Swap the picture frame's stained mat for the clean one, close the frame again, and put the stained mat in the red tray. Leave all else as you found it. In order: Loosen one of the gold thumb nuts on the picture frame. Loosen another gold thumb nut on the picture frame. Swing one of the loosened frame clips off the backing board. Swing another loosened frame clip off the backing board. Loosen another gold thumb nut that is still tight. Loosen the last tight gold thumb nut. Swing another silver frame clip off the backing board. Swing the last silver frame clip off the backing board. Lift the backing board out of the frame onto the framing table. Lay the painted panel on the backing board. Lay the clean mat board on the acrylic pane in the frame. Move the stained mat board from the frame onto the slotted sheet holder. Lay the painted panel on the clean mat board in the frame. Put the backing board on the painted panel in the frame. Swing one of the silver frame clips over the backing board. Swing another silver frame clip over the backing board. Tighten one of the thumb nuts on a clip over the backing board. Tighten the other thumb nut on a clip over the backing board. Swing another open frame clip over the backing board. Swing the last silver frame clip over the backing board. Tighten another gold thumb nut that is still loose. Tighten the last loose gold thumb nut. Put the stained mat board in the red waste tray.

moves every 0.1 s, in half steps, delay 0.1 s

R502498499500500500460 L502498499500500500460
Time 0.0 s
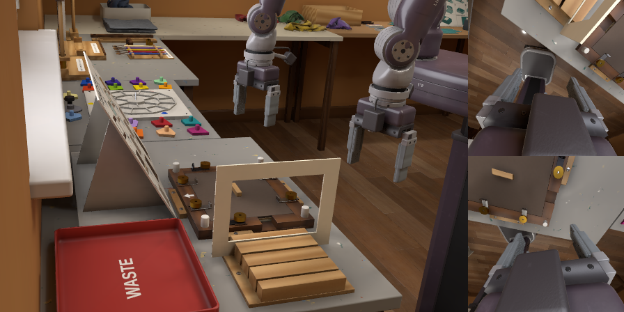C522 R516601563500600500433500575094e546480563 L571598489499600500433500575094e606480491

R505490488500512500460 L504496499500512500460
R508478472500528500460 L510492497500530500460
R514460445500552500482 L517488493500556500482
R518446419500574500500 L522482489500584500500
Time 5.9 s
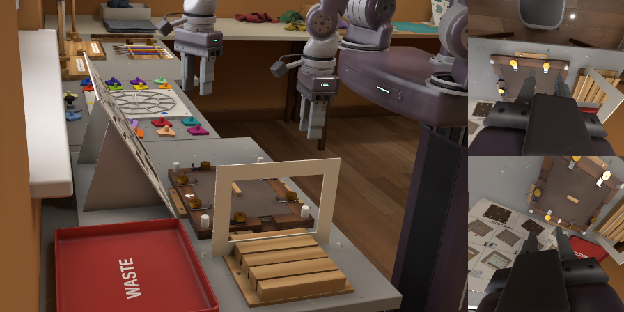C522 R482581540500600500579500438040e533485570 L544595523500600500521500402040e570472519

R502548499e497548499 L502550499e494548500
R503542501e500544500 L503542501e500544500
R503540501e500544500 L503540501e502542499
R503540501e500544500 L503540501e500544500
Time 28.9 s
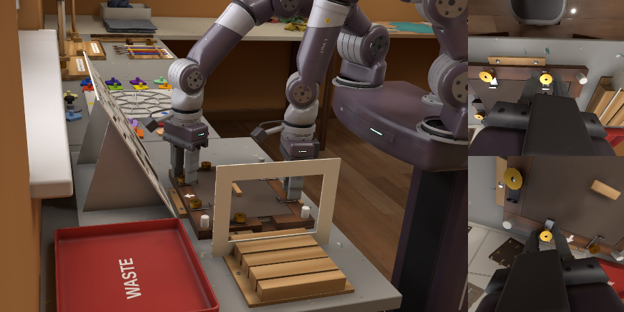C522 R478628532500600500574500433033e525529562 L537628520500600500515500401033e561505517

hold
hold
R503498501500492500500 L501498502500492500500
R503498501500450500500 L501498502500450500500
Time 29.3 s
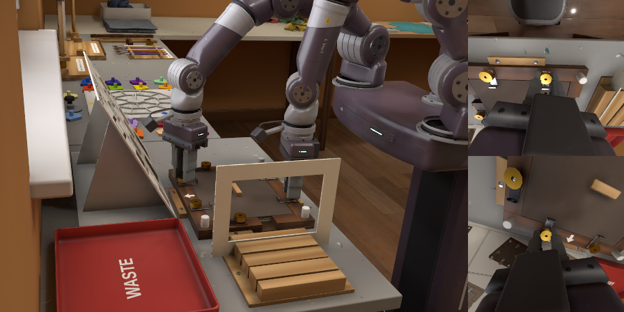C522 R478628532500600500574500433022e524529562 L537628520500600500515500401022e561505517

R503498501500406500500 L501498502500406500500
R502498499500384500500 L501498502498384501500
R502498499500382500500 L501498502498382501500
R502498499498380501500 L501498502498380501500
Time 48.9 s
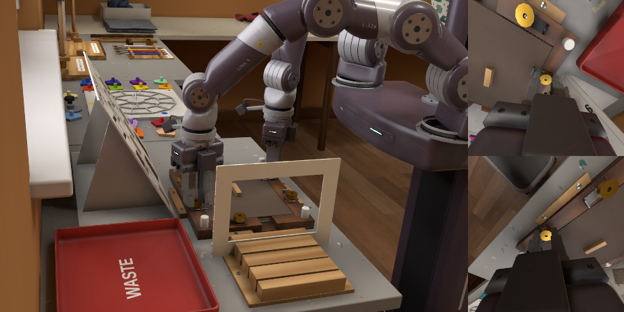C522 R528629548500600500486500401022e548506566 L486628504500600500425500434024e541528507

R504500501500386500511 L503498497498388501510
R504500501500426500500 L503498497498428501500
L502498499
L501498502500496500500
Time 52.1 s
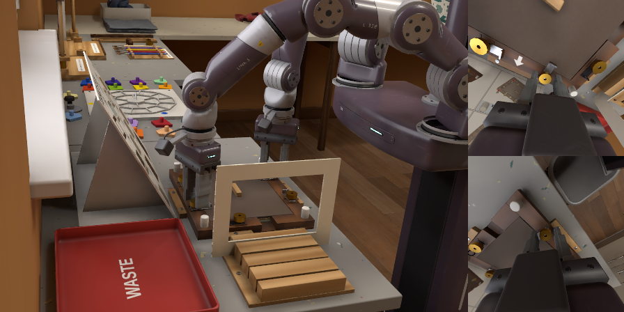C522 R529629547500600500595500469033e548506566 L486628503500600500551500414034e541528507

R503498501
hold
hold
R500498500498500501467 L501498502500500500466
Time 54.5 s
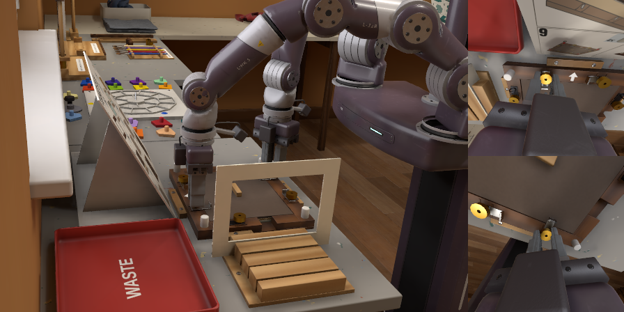C522 R528628548500600500415500553022e548506566 L486628504500600500471500596023e542528507

R504498501500380500500 L501498497498380501500
R504498501500378500500 L504498499498380501500
R504498501500378500500 L504498499500380500500
R504498501500378500500 L504498499500378500500
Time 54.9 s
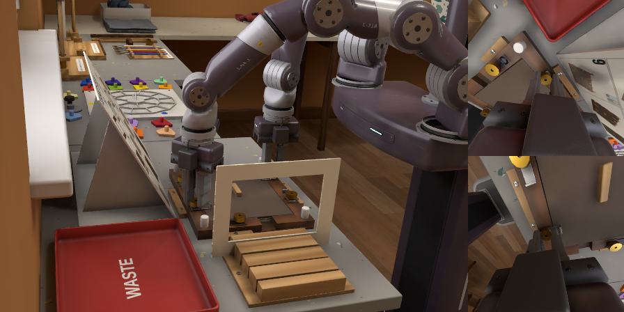C522 R528628548500600500405500468022e548506566 L486628503500600500407500538023e542528507

R504498501500380500500 L504498499498380501500
R504498501500380500500e501500502 L502498499497380499500e494498500
R504498501500378500500 L502498499497380499500
R504498501500378500500 L502498499498380501500
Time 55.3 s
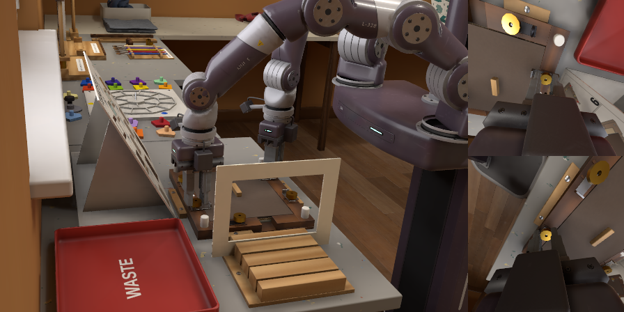C522 R528628548500600500464500407022e548506566 L486628503500600500412500452022e541528507

R504498501500378500500 L502498499498380501500
R504500501500386500511 L502498499498386501511
R504500501500428500500 L502498499498428501500
R504498499500472500500
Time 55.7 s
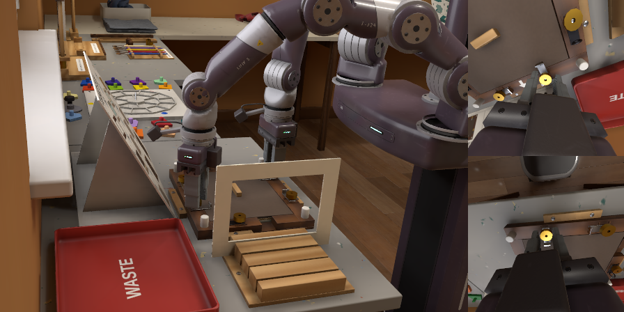C522 R529629548500600501544500410033e548506566 L486628503500600500476500403033e541527507

hold
R500498500498508501500 L500498500500508500500
R501496502498550501500 L500496500501548502500
R501494502500594500500 L502494499501594502500
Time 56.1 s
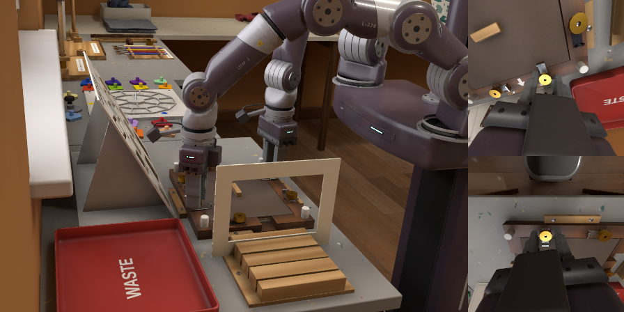C522 R529628548500600500544500410033e548506566 L486628503500600500474500403033e541527507

R502492499500616500500 L503490501500616500500
R502492499500620500500 L503490501500620500500
R503494501500620500500 L503494501502620499500
R503496501502620499500 L503498501502620499500
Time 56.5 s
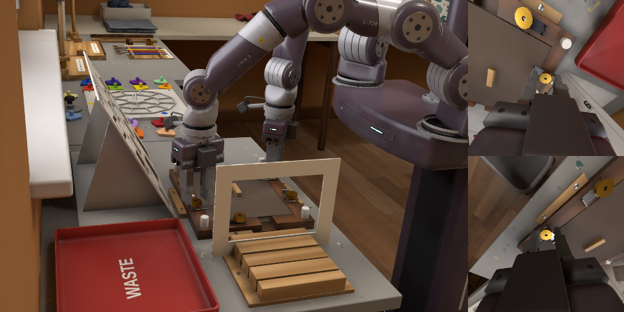C522 R529627547500600500462500407033e549505567 L486626503500600500411500455033e542526507

R503498501502620499500 L502500499500620500500
R503500501500620500500 L502498499500620500500
R503500501500620500500 L503498501502620499500
R501498502500620500500 L501498502502620499500
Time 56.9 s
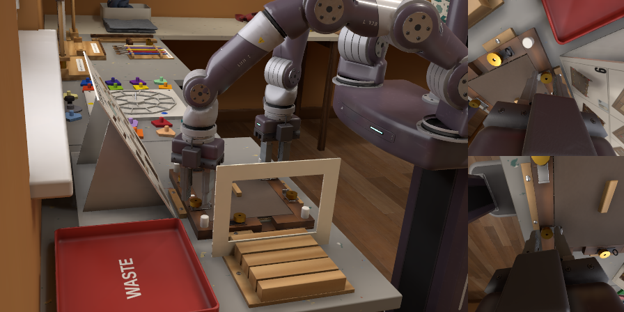C522 R529627548500600500404500471033e549505567 L486626503500600500408500540033e542526507

R500498500500620500500 L500498500500620500500
R502498499500620500500 L502498499500620500500
R502500499500620500500 L503498501502620499500
R503500501500620500500 L503498501502620499500
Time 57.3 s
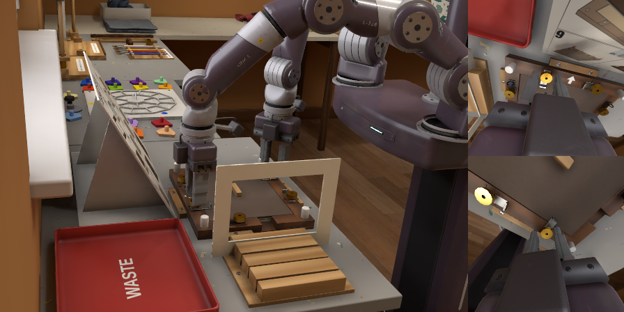C522 R529627547500600500417500556033e549505567 L486626503500600500473500596033e541527507

R503498501500620500500 L502498499500620500500
R503498501500620500500 L502498499501620502500
R502498499500620500500 L503498501500620500500
R502498499500620500500 L503498501500620500500
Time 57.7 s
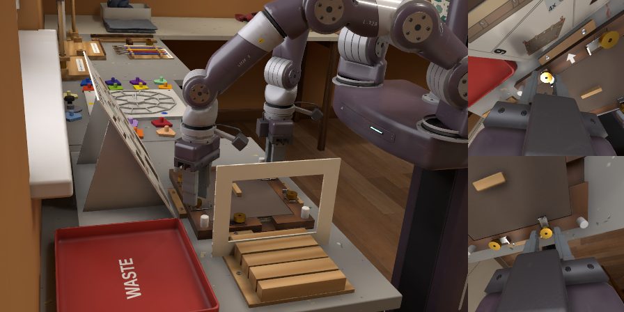C522 R529627548500600500490500600033e549505566 L486626503500600500558500582033e542526507

R500498500500620500500 L501498502500620500500
R501500502500620500500 L502500499502620499500
R503500501500620500500 L502502499502620499500
R502502499500620500500 L502502499501620502500
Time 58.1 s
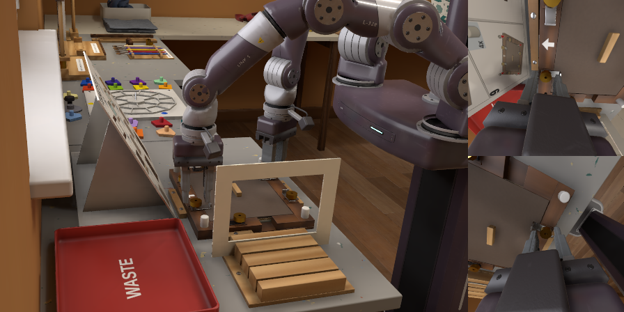C522 R529627548500600500571500570033e548505566 L486626503501600500600499507033e541527507

R502504499501620502500 L503502501501620502500
R503504501501620502500 L503502501500620500500
R503502501500620500500 L501504502500620500500
R500502500498612501500 L501502502500612500500
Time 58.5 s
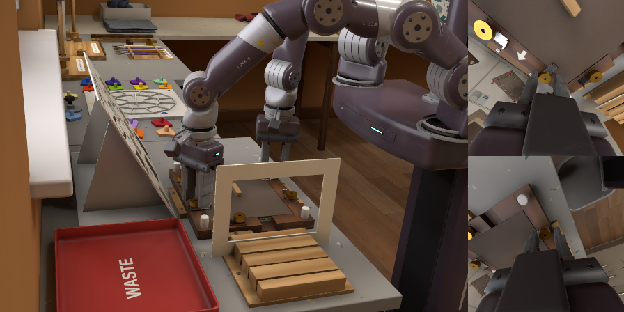C522 R529628548500600500599500489033e548506566 L486627503500600500569500427033e541527507

R500502500500572500500 L502500499500572500500
R503500501500526500500 L502498499
hold
hold
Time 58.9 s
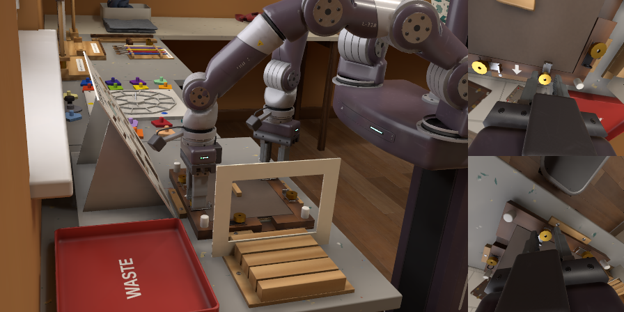C522 R529629547500600500586500449033e548506566 L486628503500600499532500405033e541528507

R503498501500500500467 L503498501500500500467
hold
hold
R504498499
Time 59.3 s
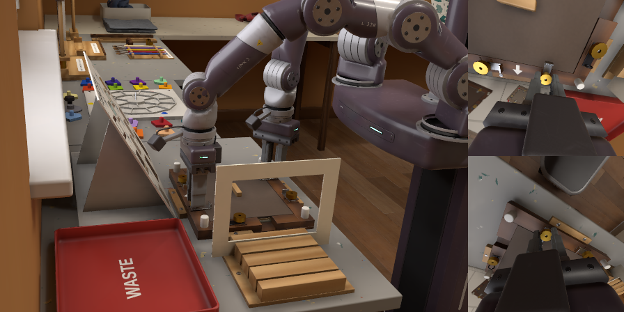C522 R528628548500600500586500449022e548506566 L486628504500600500532500405022e541527507

R504498499500490500500 L502498499500492500500
R504498499500450500500 L502498499500450500500
R504498499500406500500 L502498499500406500500
R504498499500384500500 L501498497498384501500
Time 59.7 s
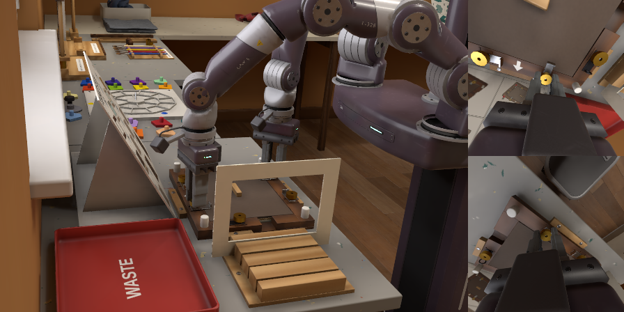C522 R528628548500600500596500471022e548506566 L486628504500600500554500416022e541528507

R504498499500380500500 L501498497498382501500
R504498499500378500500 L501498497498380501500
R506498498500378500500 L503498497498380501500
R506498498500378500500 L503498497498380501500
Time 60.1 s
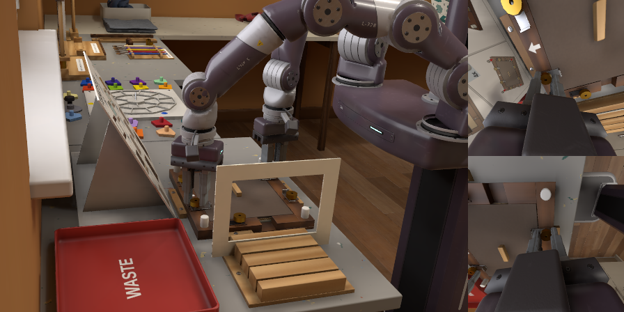C522 R528628548500600500584500555022e548506566 L486628504500600500599500487022e541528507

R506498498500378500500 L503498497498380501500
R506498498500378500500 L503498497497380499500
R506498500500378500500 L503498497497378499500
R506498500499378498500 L503498497498380501500
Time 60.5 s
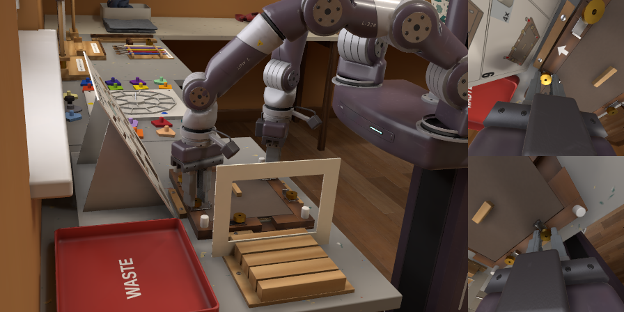C522 R528628548500600500511500599022e548506566 L486628504500600500573500569022e541527507

R506498500499378498500 L504498499498380501500
R506500500500378500500 L504498499500380500500
R506500500502380499500 L502498499500380500500
R504498501502378499500 L502498499499380498500
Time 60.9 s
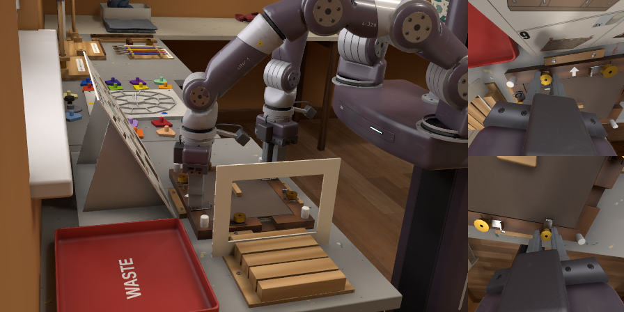C522 R528628547499600500430500571022e548506566 L486628503500600500493500600022e541527507

R505498503501378497500 L504498499497380499500
R505498503500380500500 L504498499498380501500
R504500501500388500514 L504498499498388501514
R504500501502428499500 L504498499500430500500
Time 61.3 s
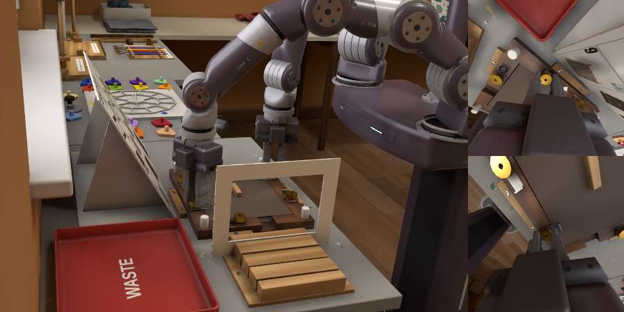C522 R529628547500600500400500492022e548506566 L486628503500600500418500558022e541528507

R503498501502472499500 L502498499500474500500
hold
R501498502500506500500 L501498502500504500500
R503498501500538500500 L501496502500518500500
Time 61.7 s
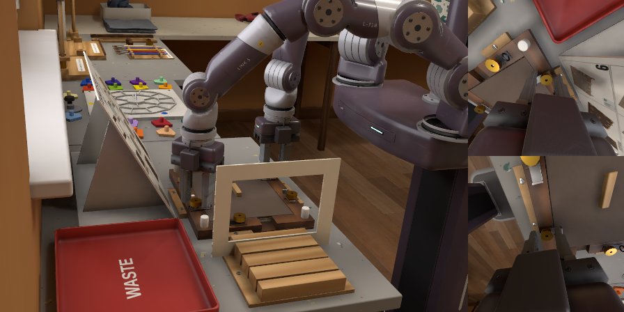C522 R529628547500600501405500470036e548506566 L486628503500600500408500540036e541528507

R503496501500572500500 L502496499500534500500
R502496499500588500500 L502496499500542500500
R500498500500592500500 L503496501500544500500
R498498501500592500500 L505498503500544500500
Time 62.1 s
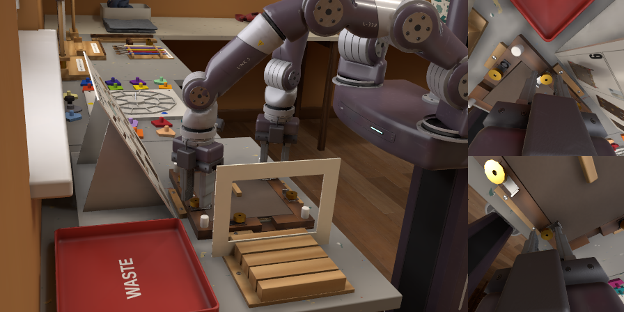C522 R529628547500600500402500521036e548506566 L486627503500600500420500561036e541528507

R494500500500592500500 L509500503500544500500
R488506495500592500500 L516506505500542500500
R481512492500590500500 L523512507500544500500
R474514491500578500500 L530514509500550500500
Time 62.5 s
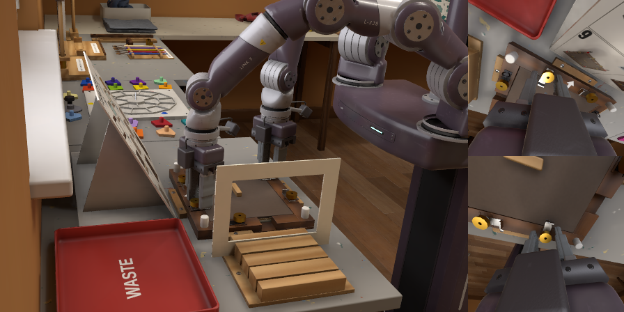C522 R527629547501600500438500578036e547507566 L489628504500600500444500583036e542527507

R472512492501562502491 L532512509500552500491
R482506495499536503500 L521506506500534500500
R493500498 L509500503
hold
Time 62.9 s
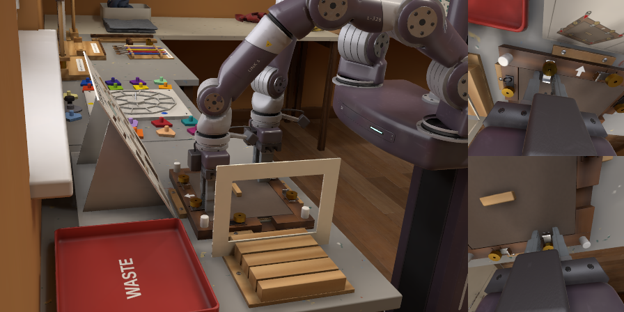C522 R522631545500600500471500596027e543510564 L493631505500600500471500596027e543525508

R502498499500500500473 L503498501500498500473
hold
L502498499500500500500
hold
hold
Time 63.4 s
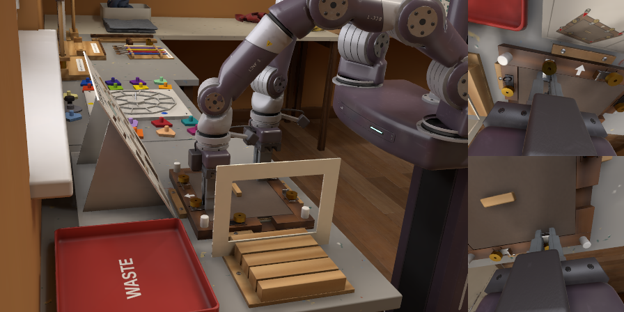C522 R522631545500600500471500596015e543510564 L494631506500600500470500596015e543525508

R503494501 L502492499
R503490501 L502488499
R502490499 L502490499
hold
hold
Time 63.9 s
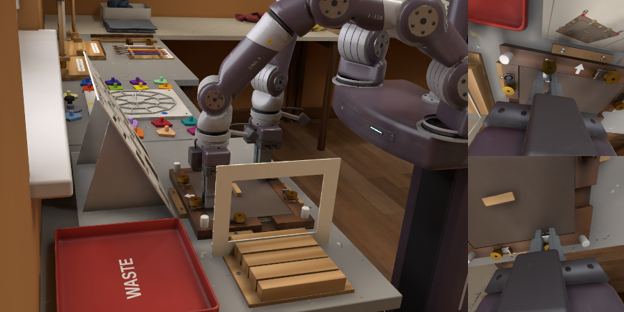C522 R522630545500600500471500596015e544509565 L494629506500600500470500596015e544524508

hold
R502498499500492500500 L501498502500490500500
R503498495500476500500 L499498504500476500500
R506498492500464500500 L498498507500466500500
